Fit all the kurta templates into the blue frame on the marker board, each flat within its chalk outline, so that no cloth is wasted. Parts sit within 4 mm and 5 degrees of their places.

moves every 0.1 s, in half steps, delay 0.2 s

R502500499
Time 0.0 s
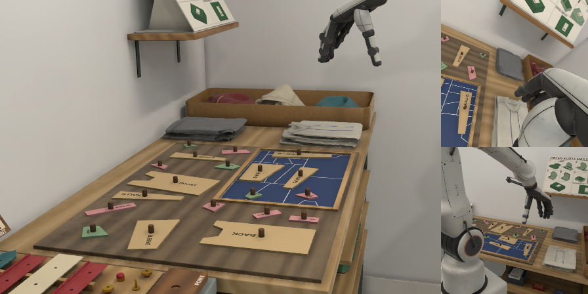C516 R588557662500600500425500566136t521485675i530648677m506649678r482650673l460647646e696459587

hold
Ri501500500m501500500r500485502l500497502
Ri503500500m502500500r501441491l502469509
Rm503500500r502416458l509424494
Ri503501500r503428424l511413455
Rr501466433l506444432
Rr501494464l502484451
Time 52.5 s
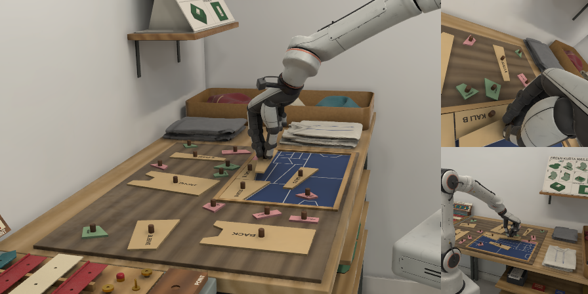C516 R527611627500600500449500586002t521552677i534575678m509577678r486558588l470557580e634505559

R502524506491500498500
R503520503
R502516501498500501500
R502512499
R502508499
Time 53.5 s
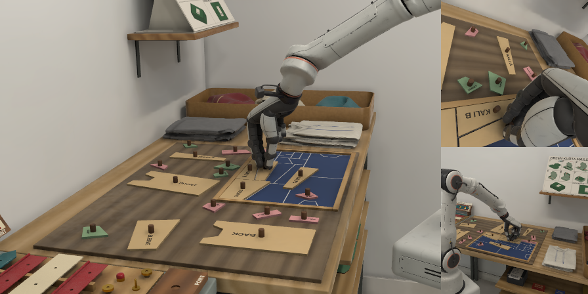C516 R527619628501600494449506586002t521552677i534574678m509576678r486558588l470557580e629506562

hold
Rt500502499i500499500m500499500
Rt500499500i500499500m500499500
Ri500501500m500501500
Rt500498500i500502500m500502500
Rt500498500i500503500m500503500
Rt500497500i500504500m500504500
Rt500494500i500511500m500510500r500500502l500499502
Rt500496500m500508500r500500503l500500502
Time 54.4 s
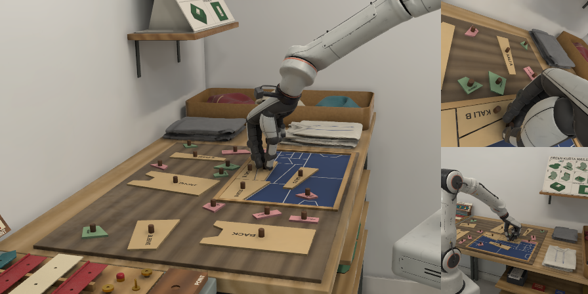C516 R527619628502600494450506586007t521549677i534576678m509578678r486558588l470557580e629506562

Rl501499503
Rt500501500i500504501r500500503l501500502
R502496499i500503500
Ri500502500r500500502l500499502
R502492499
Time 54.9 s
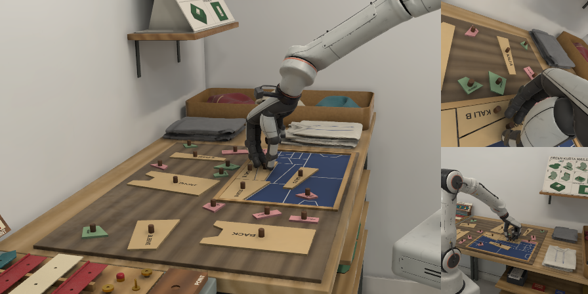C516 R527619628502600494450506586020t521545677i534587678m509587677r486557592l470556583e629506562

R502486499i500499500
R502476499
R502470499
R496464493501498502500
R491462480502492501500
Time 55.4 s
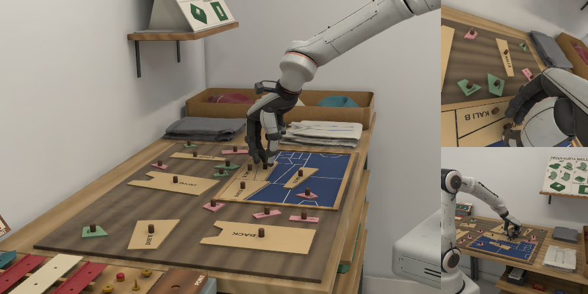C516 R527615627501600494450506586020t521546677i534587678m509587677r486557594l469555585e630506562

R480468454504482501500
R463480421507470502500
R451490399507464502500
R447496392504460501500
R447498392501458502500
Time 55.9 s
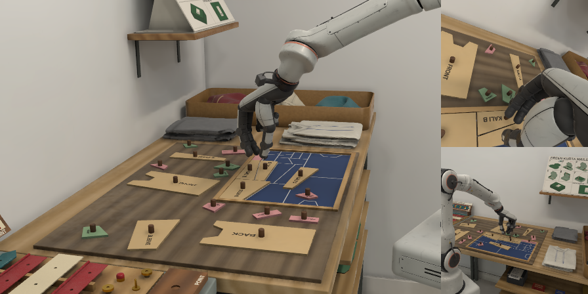C516 R520608615500600499436501577020t521546677i534587678m509587677r486557594l469555585e635505558

R447500392499458502500
R447502392498460501500
R447506392498460501500
R445512392496458501500
R448516396496460501500
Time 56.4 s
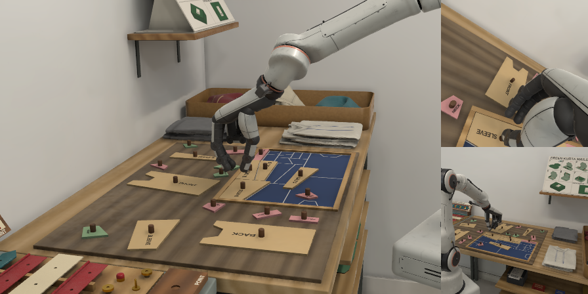C516 R506608586501600502412500548020t521546677i534587678m509587677r486557594l469555585e633505557

R457516414497468503500
R472514441497478503500
R486508471497488503500
R495504489
hold
